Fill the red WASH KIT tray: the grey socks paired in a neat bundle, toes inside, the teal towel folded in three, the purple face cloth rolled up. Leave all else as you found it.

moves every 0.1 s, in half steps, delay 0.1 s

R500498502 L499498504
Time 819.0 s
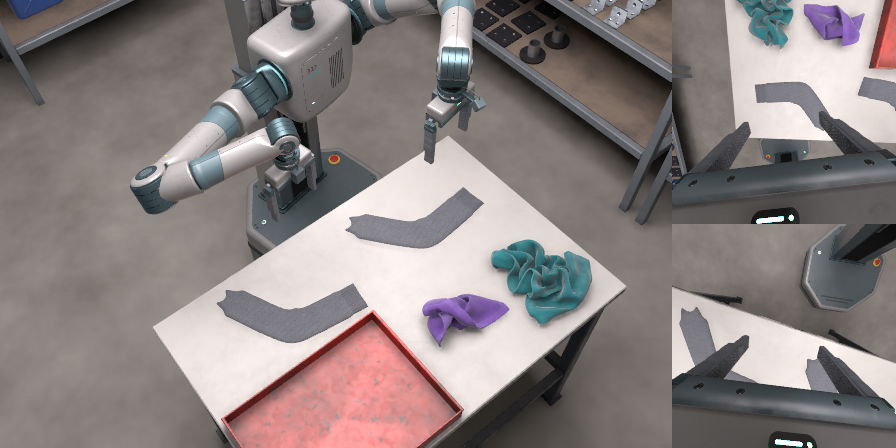C555 R452886537500600500568500574128e372839519 L551845548500600500433500426128e557794632

R500494502 L499496504
R500488502e500492500 L499488504e497494493
R499478504e500480500 L499478504e497484493
R501464504e500466498 L499464504e499470494
R501452504e500454498 L499454504e499458494
R499440504e502444498 L501442504e497448493
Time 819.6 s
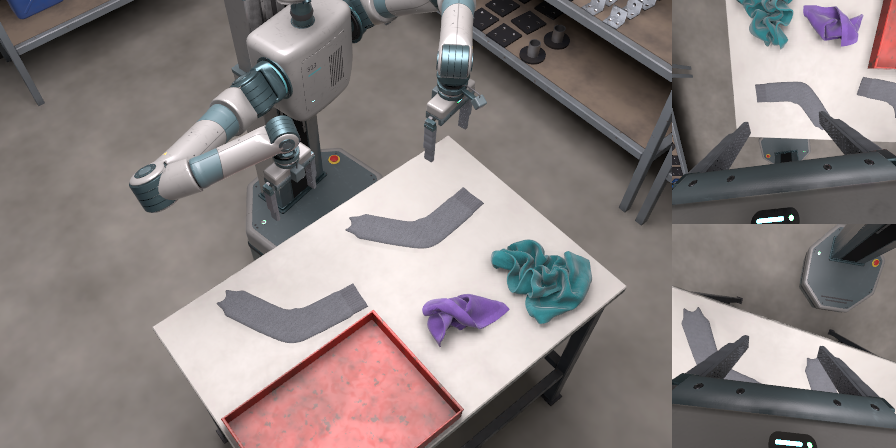C555 R452883537500600500568500574128e372835519 L551842548500600500433500426128e557790632

R500432502e502438498 L501432504e495444493
R500424502e502436498 L501424504e491442492
R500428502e502438498 L499428504e493444492
R500432502e502440498 L499434504e495444493
R501438504e502440500 L500438502e497444493
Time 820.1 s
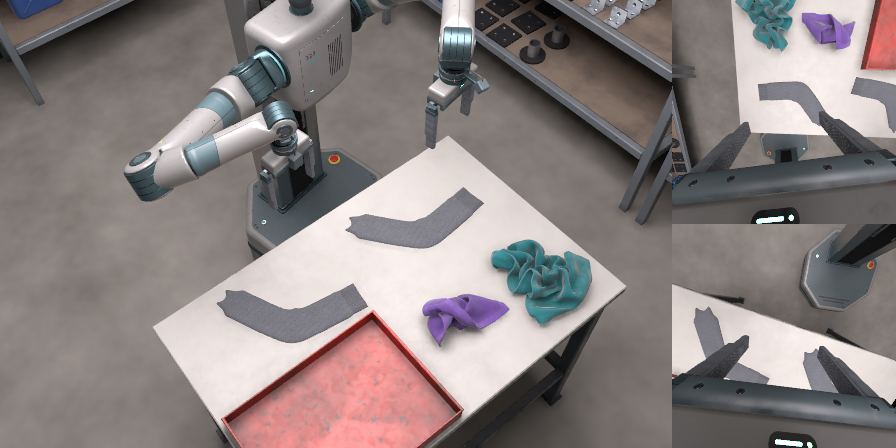C555 R452869537500600500567500574128e372823518 L551829548500600500433500426128e556778632

R501438504e500440500 L500440502e497444493
R501438504e500440500 L499438504e497444493
R499440504e500442500 L499440504e497446495
R499440504e500442500 L499438504e497446495
R499438504e500442500 L499438504e497446493
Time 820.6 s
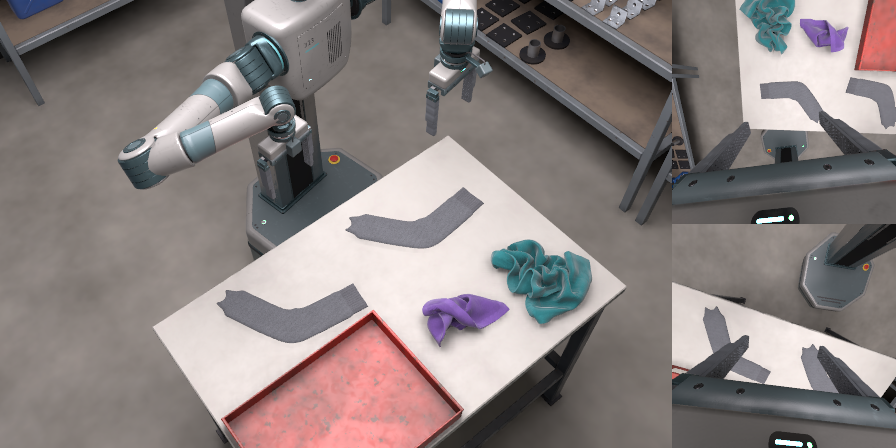C555 R452858537500600500567500574128e372811519 L551817548500600500433500426128e556766632

R500440502e500442498 L499440504e499446494
R500436502e502440498 L499438504e497444493
R500436502e502440498 L501438504e497444493
R501436504e502440498 L501438504e497444495
R501440504e500442500 L499440504e497446493
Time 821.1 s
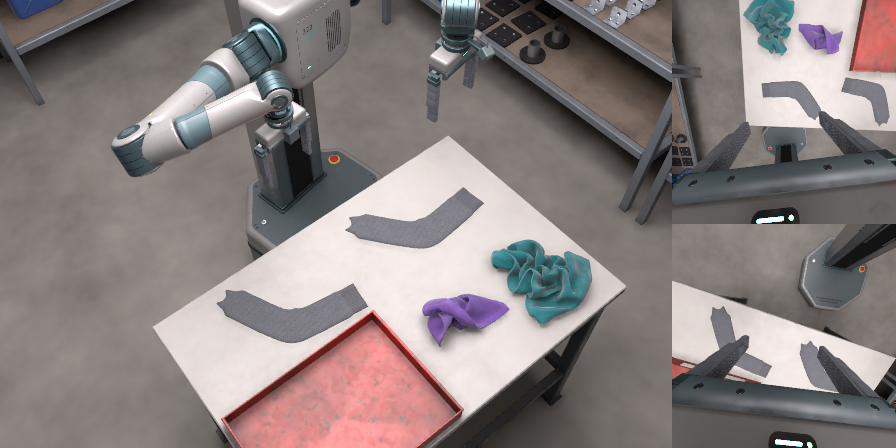C555 R452846537500600500567500574128e372799518 L551805548500600500433500426128e556754632

R499440504e500442500 L499440504e497446493
R499440504e500442500 L499440504e497446493
R500438502e500442500 L499438504e497446493
R499438504e502442498 L499438504e497444493
R499440504e500442498 L499440504e497444493
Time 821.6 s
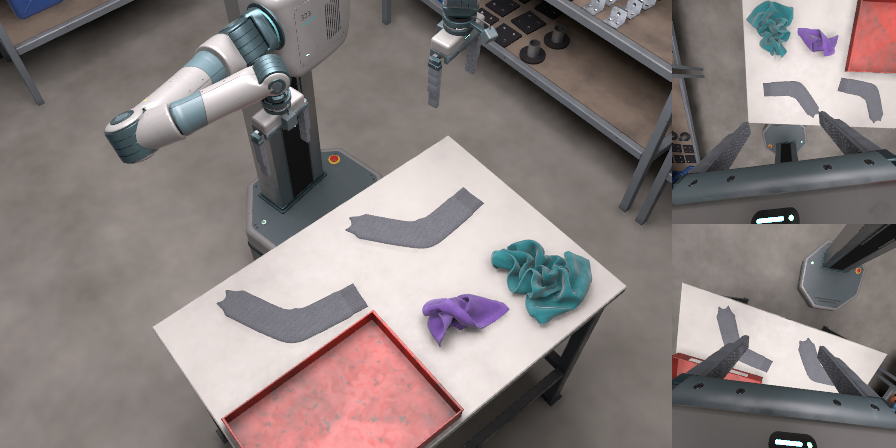C555 R452834537500600500567500574128e372788519 L551794548500600500433500426128e556743632

R499444504e500442500 L501446504e501444496
R501454504e498448500 L501454504e503450497
R502466502e500460500 L501466506e501464496
R502478502 Le499480494
R500488502 L499488504
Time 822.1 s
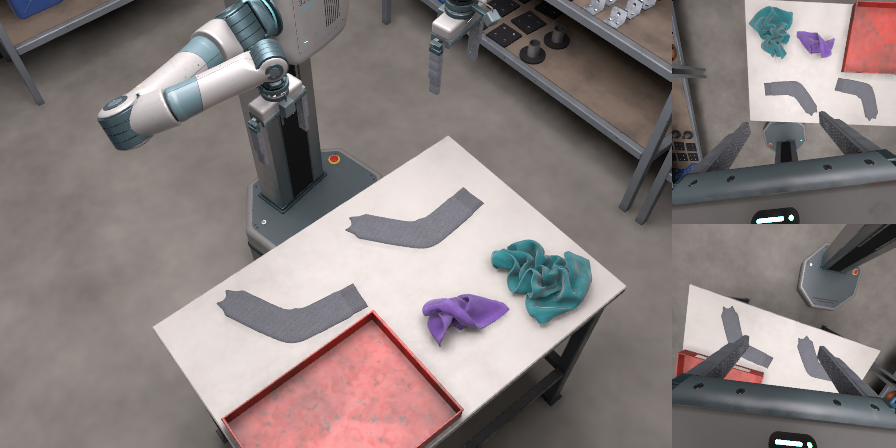C555 R452826537500600500567500574128e372778519 L551785548500600500433500426128e557733632

hold
hold
hold
hold
hold
B501499499
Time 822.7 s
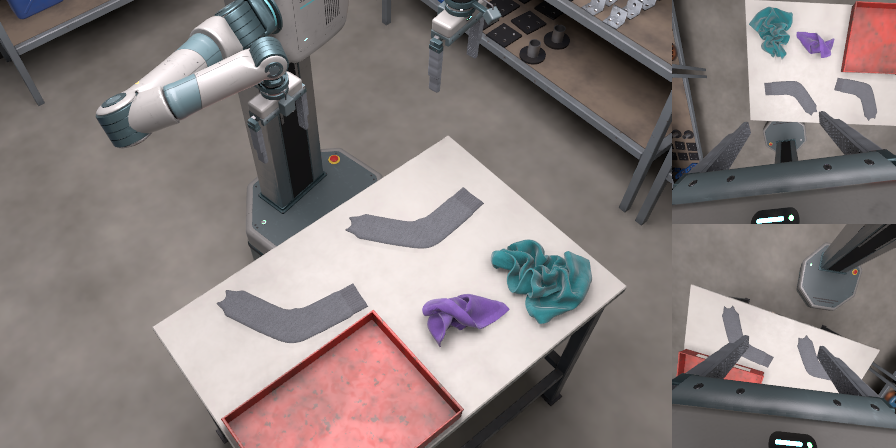C555 R452825537500600500567500574128e372778519 L551784548500600500433500426128e557732632

B507493496
B516483490
B525473484
B532464479
B538458476
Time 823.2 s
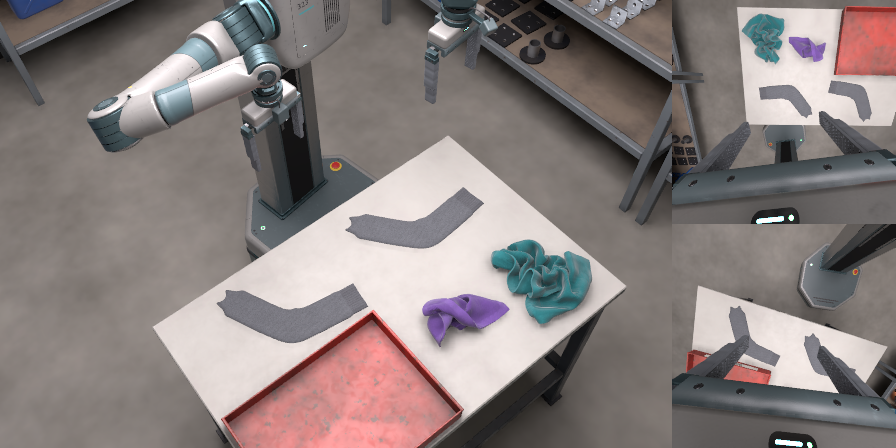C555 R446824523500600500571500571128e365778508 L546784531500600500430500429128e555733613

B541454473
R497496505 B542453472
L499494512 B541455473
B538459475
B532464478
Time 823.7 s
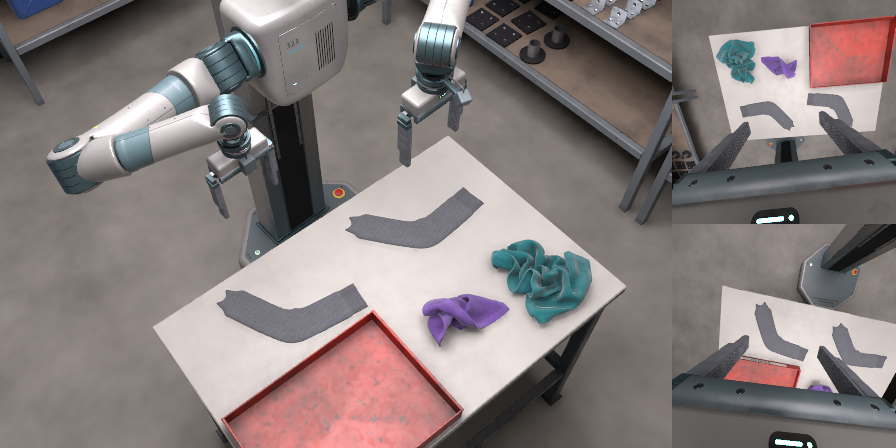C555 R430825491500600501577499563128e349778485 L530784488500600501423500436128e548732571

B525472483
B517481489
B508491495
hold
hold
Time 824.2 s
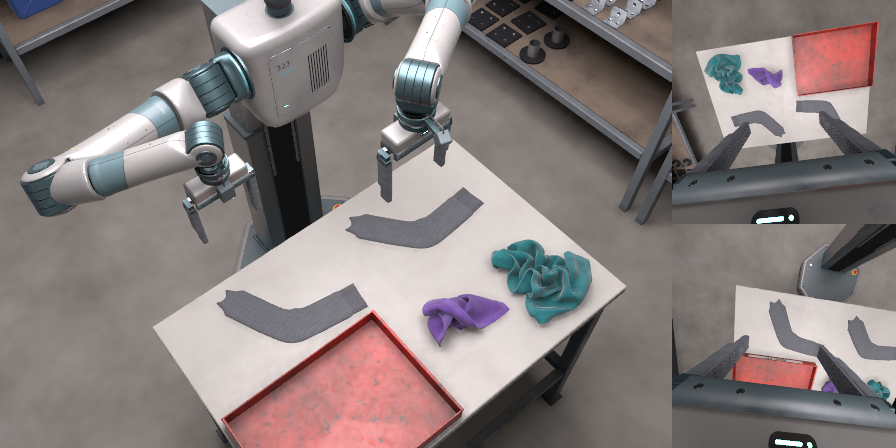C555 R424825480500600501580499561128e342777477 L524784473500600501421501439128e545732556

hold
hold
hold
hold
hold
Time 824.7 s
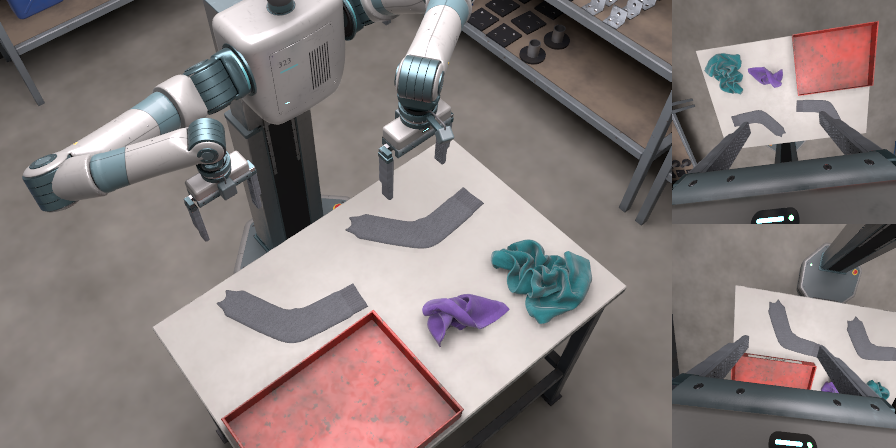C555 R424825480500600501580500561128e342778477 L524784473500600501421500439128e544733555

hold
hold
hold
hold
hold
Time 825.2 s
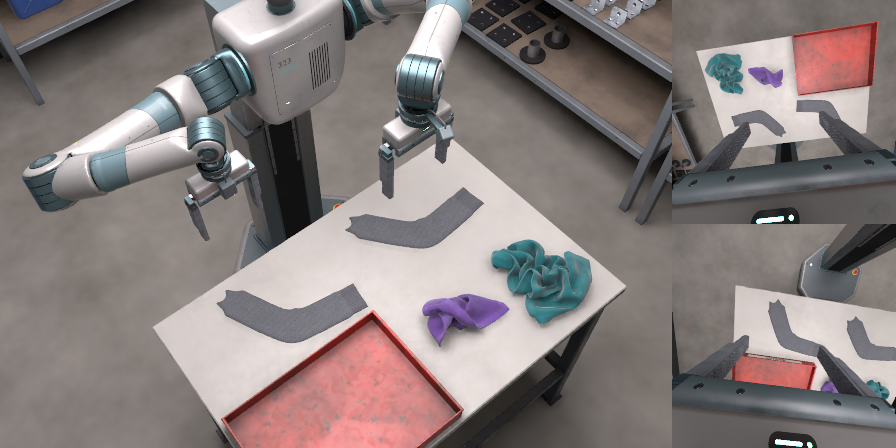C555 R424825481500600500579500561128e342778477 L524784474500600500421500439128e544732556

hold
R520520523509506504493 L516532530500500500493
R538544541516514510487 L531568556498500502487
R556564555520520510500 L545598577e604510561
R563572558518522510493 L552610585497500503493e607516566
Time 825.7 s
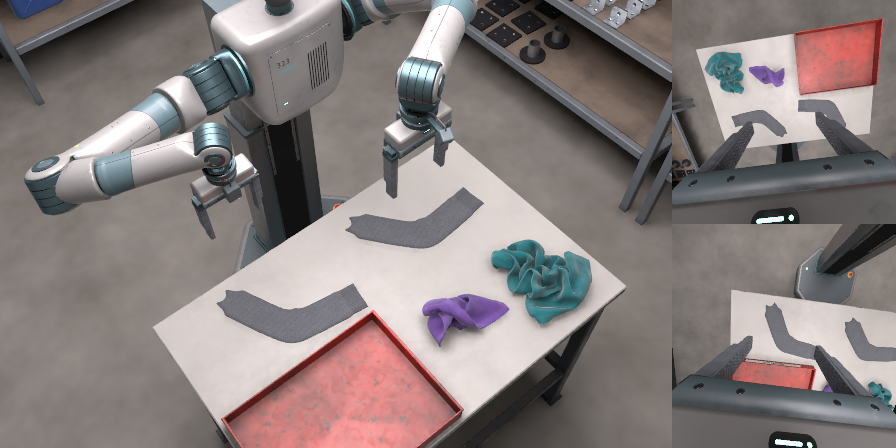C555 R428830484497600507583499556115e348776473 L527792480500600500421500439115e554733561

R563574560514522509500 L549612588e597520564
R558576562513522507493 L543610587500498502493e592526558
R557576561513524507500 L541610586500498502500e586532557
R558576562511524506493 L543612587500498502493e584536557
R560576562510522510500 L547614588499500504500e580542556
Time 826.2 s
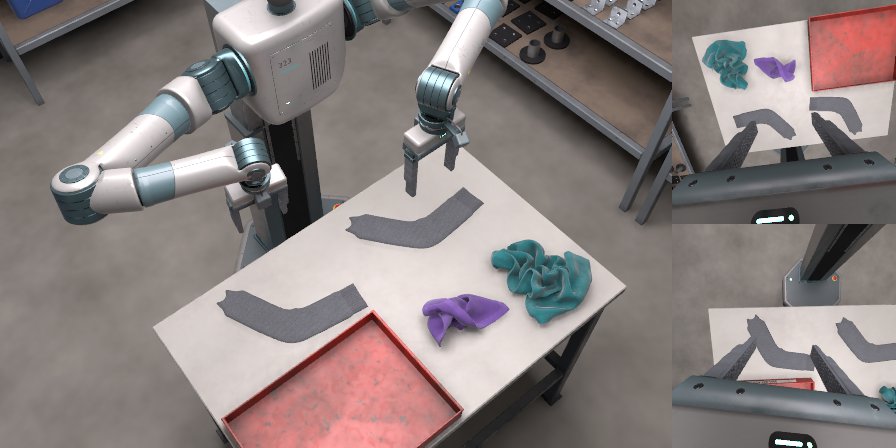C555 R440845496493598517591500542094e363774464 L536814496499600499421498438094e572737574

R562574562508522512494 L549614586499500504494e576544555
R564576563503522513500 L549614586
R562576562501522513493 L547614586500500502493
R560576562497522512500e640510466 L545612587
R561576560494522509493 L545612587498500502493
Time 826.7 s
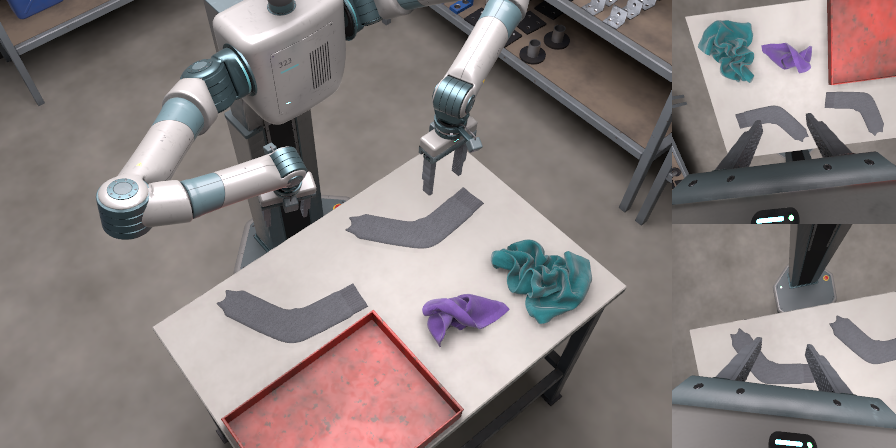C555 R452861507486597521596507529081e388776456 L546837512497600498421497438081e586746586

R561574560490522508500 L545612587e558554555
R560576562489520506494 L547612586498498502494e554556554
R560576562487520503500 L545612585500498502500e550560552
R561576560485522501493 L545612585500500502493
R561576560484522497500 L545614585500500502500e560594566
